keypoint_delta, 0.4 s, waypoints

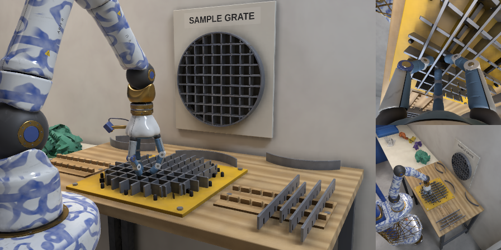R -124 294 961, -1 100 0, 52 1 85, 28, tips 0 -19 147, 20 11 147, -20 11 147. Base. Camera 354, 0 18 98, 100 2 0

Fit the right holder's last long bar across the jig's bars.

R570479473493499514509499488i497499499m502499500 B500500499
